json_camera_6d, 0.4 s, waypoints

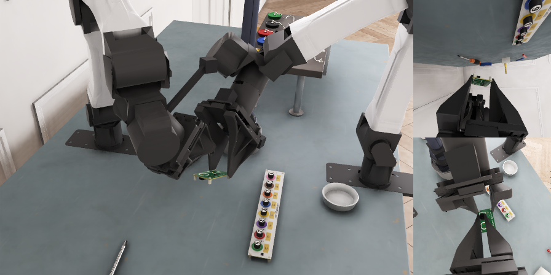R 3 13 762, 46 53 71, 76 18 -63, 11. L 29 57 800, -45 82 -35, 76 15 -64, 39. Camera 1366, 1 -82 -57
{"right": {"position": [0.003, 0.013, 0.762], "rotation": [0.459, -0.828, 0.322, 0.759, 0.177, -0.627], "gripper": 0.011}, "left": {"position": [0.029, 0.057, 0.800], "rotation": [0.474, 0.547, 0.689, 0.757, 0.145, -0.637], "gripper": 0.039}}

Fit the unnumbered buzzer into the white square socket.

{"right": {"position": [0.004, 0.022, 0.767], "rotation": [0.465, -0.833, 0.300, 0.761, 0.204, -0.615], "gripper": 0.001}, "left": {"position": [0.025, 0.055, 0.797], "rotation": [0.437, 0.556, 0.706, 0.777, 0.161, -0.608], "gripper": 0.029}}
